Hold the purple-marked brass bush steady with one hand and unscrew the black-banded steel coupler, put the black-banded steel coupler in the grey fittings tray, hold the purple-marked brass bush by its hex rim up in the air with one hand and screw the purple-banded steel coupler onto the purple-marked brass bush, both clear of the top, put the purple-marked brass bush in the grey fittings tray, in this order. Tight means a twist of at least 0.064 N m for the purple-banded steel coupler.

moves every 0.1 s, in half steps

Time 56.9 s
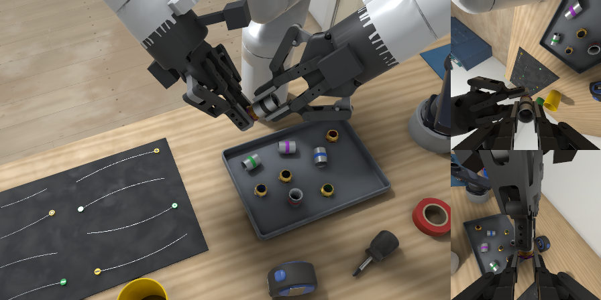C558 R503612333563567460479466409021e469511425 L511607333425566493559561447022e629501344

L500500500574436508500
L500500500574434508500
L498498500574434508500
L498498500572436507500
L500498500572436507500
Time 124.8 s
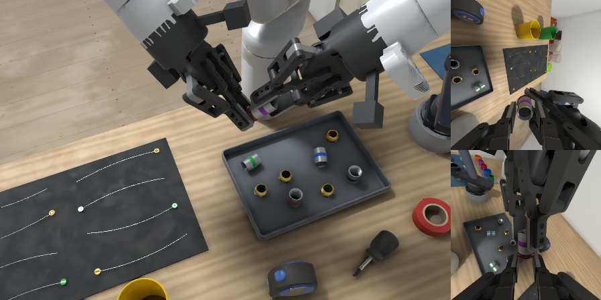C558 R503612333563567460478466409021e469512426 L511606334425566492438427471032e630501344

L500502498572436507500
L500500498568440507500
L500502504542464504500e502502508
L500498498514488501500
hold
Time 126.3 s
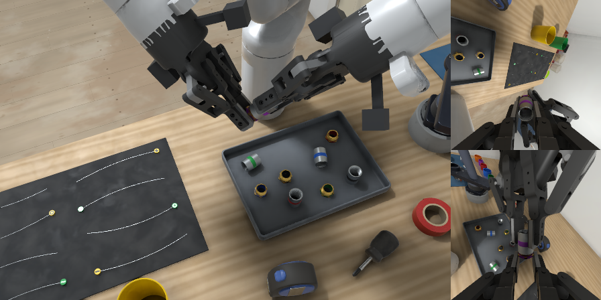C558 R503612333563567460478466409021e469512426 L511607333425566493442430458022e629501343

L498498498428564493500
L500500500426564494500
L500500500426566494500
L500498500426566492500
L498498500426564492500
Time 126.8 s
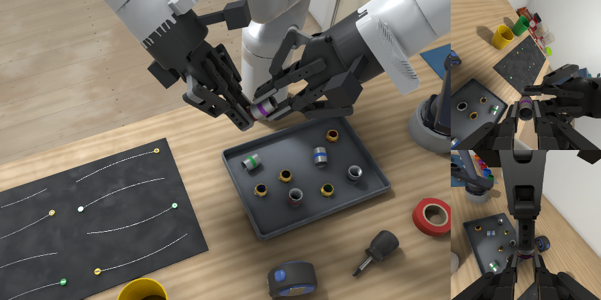C558 R503612333563566460478466409021e469512426 L511606334426567493440439551022e629501343

L498500500428564495500
L500500500428566495500
L500500500426566492500
L500498500426566492500
L498500500428566495500
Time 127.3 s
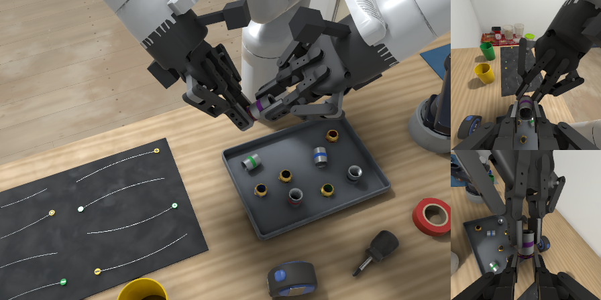C558 R503612333563567460478466409021e469512426 L511607333426567493491500600022e629501343

L498500498428564495500
L500498500426564492500
L500498500426566492500
L498500500428566493500
L500500500428564493500
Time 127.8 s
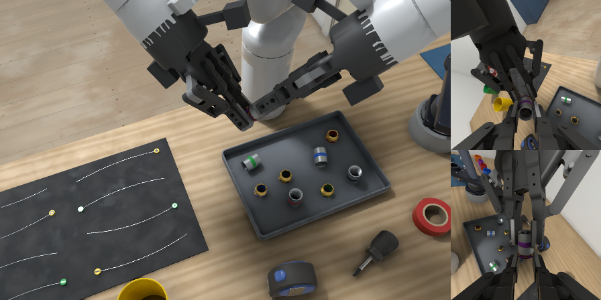C558 R503612333563567460478466409021e469512426 L511607333426567493549561562022e629501343

L500500500426566494500
L500500500426566494500
L500500500426564492500
L498500500426564492500
L498500500428564493500
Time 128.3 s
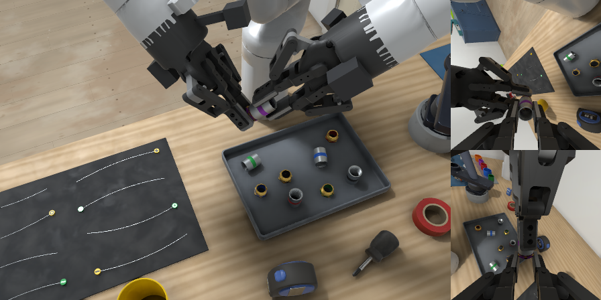C558 R503612333563567460479465409021e469512426 L511607333425566493565570470022e629501344

L500500500428564493500
L500498500426566492500
L500500500426566492500
L498500500426564492500
L498500500428562493510
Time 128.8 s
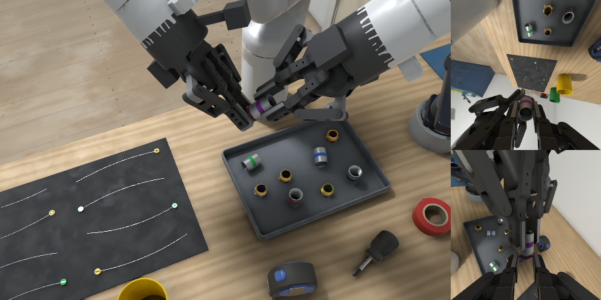C558 R503612333563567460478466409021e469512426 L511607334426566493524517404022e629501343

L500500500452542496500
L500500500482516499500
L502502502
hold
hold
hold
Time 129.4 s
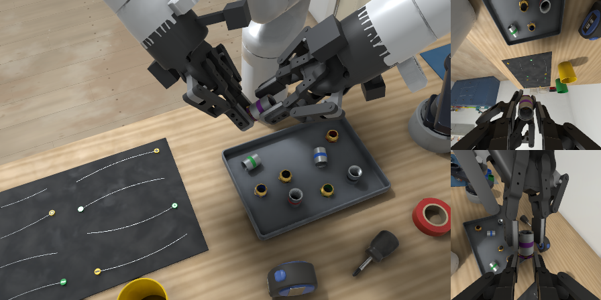C558 R503612333563567460478466409021e469512426 L511607333425566493511502401032e629501344

hold
L500500500532472504500
L500500500564442505500
L500502500574434506500
L500498498574434508500
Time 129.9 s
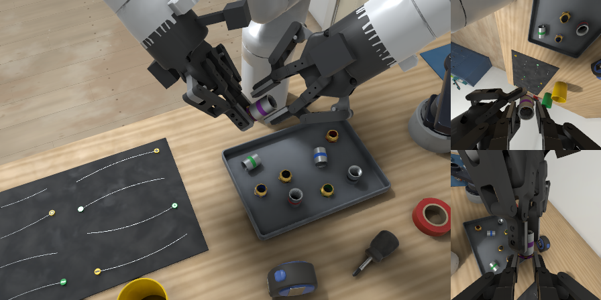C558 R503612333563567460478466409021e469512426 L511607333426567492548545425032e629501342

L502500500574436508500
L500500502574436510500
L500500500574434510500
L500500500574434508500
L498498500574434508500
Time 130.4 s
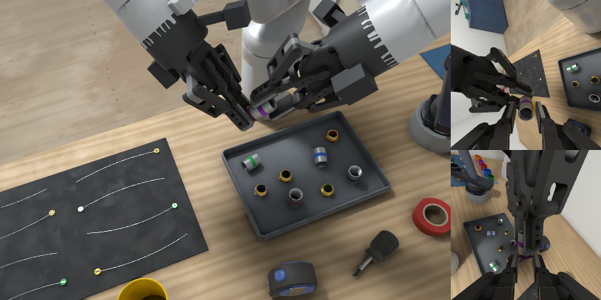C558 R503612333563567460478466409021e469512426 L511607333425566493565575513032e629501343

L500498500572436507500
L500500500572436507500
L500500500574436508500
L500500500574436508500
L500500498574434508500
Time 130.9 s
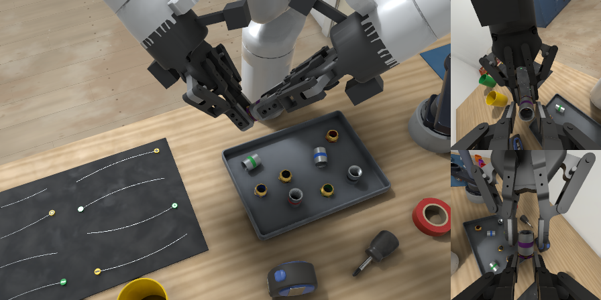C558 R503612333563567460478466409021e469512426 L511606333425566493526538589032e629501343

L500500500572434507500
L500500500572434507500
L500500502574436508500
L500500500574436508500
L500500500572434507500
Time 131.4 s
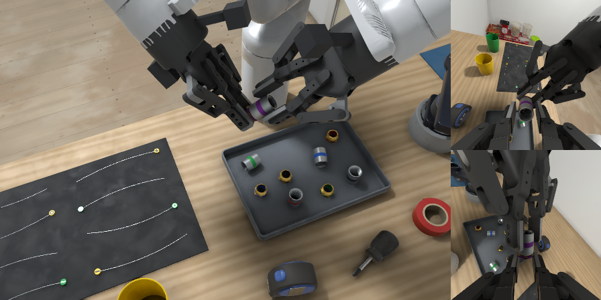C558 R503612333563567460478466409021e469512426 L511606333425566493464468588032e629501343

L500500500572434507500
L500500500574436508500
L500500498574436508500
L500500500572436507500
L502500502572434505500
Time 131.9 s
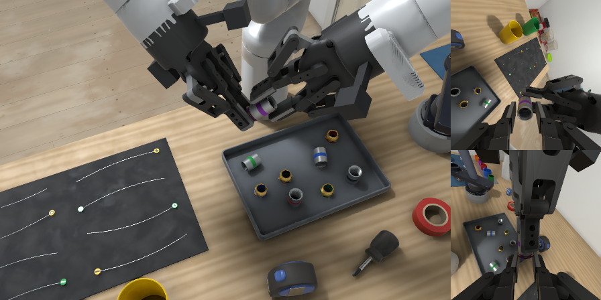C558 R503612333563567460478466409021e469512426 L511606333425566493433426510032e629501343

L500500498574434506500
L500500500574436508500
L500498498572434507500
L500500502568440507500
L500500502542464504500
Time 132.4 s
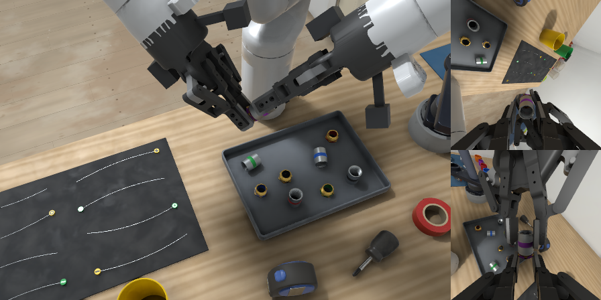C558 R503612333563567460478466409021e469512426 L511606334425566493458445428032e630501344

hold
L500502502
L500502498498500500468
L500500500
hold
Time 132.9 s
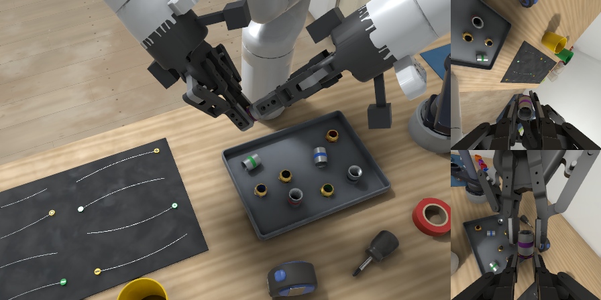C558 R503612333563567460478466409021e469512426 L511606333426566493459446426029e630501345

hold
hold
hold
L500500500494506500500
L500500500468530496500
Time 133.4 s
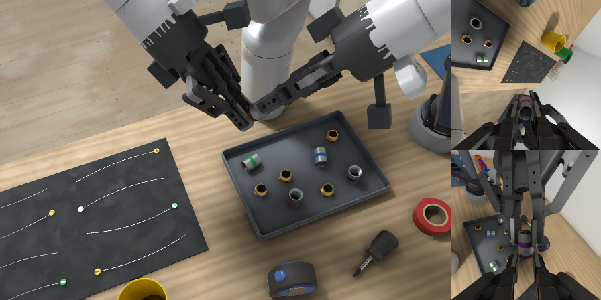C558 R503612333563567460478466409021e469512426 L511606334426566493455442432022e630501344

L498500498440554493500
L498500498428564493500
L498500500426566494500
L500500500426564494500
L500500500426564492500
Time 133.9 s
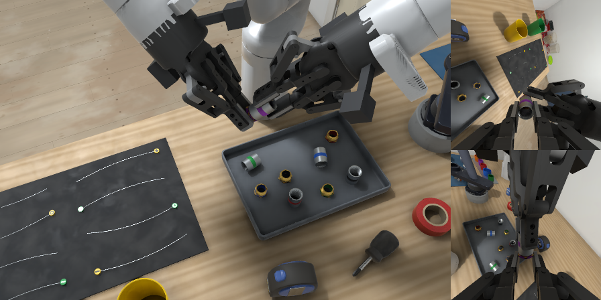C558 R503612333563567460478466409021e469512426 L511606334426567493434428519022e630501343

L498500500426566492500
L498500498428566493500
L498500498428564495500
L498500500426564494500
L498500500426564492500
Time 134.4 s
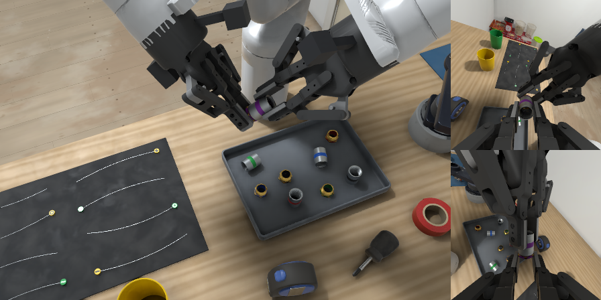C558 R503612333563567460478466409021e469512426 L511607334426567493468475592022e629501343

L498500500426566492500
L498500500426566492500
L500500500428564495500
L500500500428564495500
L498500500426566492500
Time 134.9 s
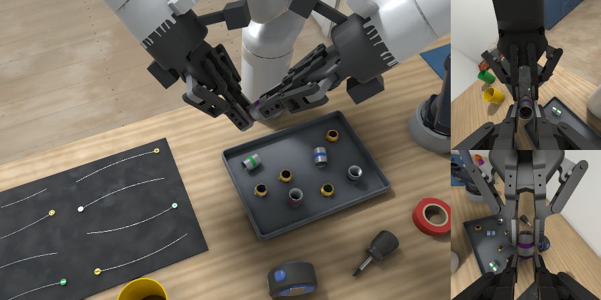C558 R503612333563567460479465409021e469512426 L511607333425566493531544584022e629501344

L498500500426566492500
L498500500428564493500
L500500500428564493500
L498500500426566492500
L498500500426566492500
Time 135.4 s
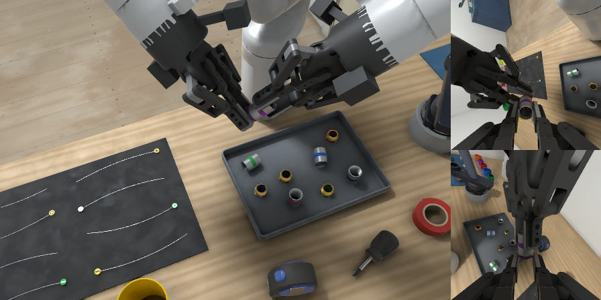C558 R503612333563567460479466409021e469512426 L511607333426567493567575503022e629501343

L498500500428564493500
L500500500426564494500
L500500500426566494500
L498500500426564492500
L498500500426564492500
